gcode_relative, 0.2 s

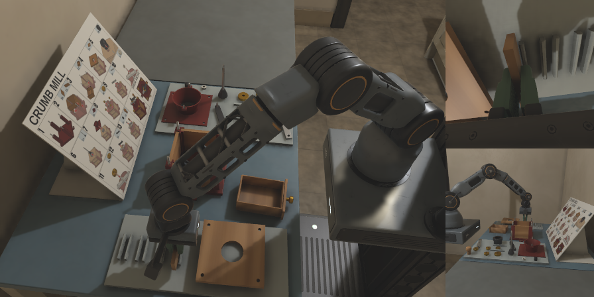R 526 284 55, 1 0 -100, 100 3 1, 7. Base. Camera 399 614 782, 7 -64 -77, -99 -12 2

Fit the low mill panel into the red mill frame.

G91 G1 X-8.3 Y-28.3 Z27.6 A0.1 B-0.7 C0.0 S0.4
